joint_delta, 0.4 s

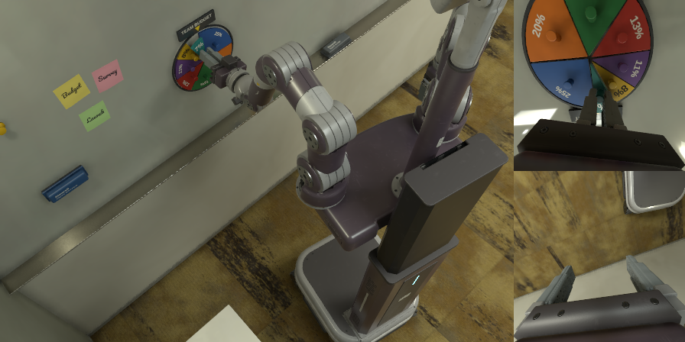R joints 49 41 39 88 0 12 -49, 296 -459 853, 0 0 -100, 0 100 0, 94. L joints 4 -2 60 99 9 -68 -19, 563 256 1198, 98 21 0, -21 94 26, 14. Torso joints 799. Base. Camera -430 583 2237, 47 -21 -86, -49 -87 -6

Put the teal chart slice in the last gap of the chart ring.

L503511486482493523504499 B500500500
